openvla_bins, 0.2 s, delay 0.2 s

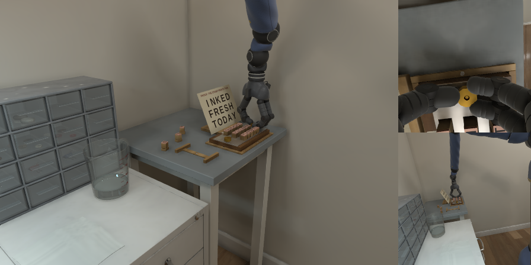R 210 -26 1123, 1 93 37, 64 28 -72, 9, tips 0 -17 157, 15 12 159, -15 17 160. Base. Camera 409, -1 -93 -36

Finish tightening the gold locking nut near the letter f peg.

129 127 129 128 129 128 0 128 128 128 128 128 128 128 128 127 128 128 128
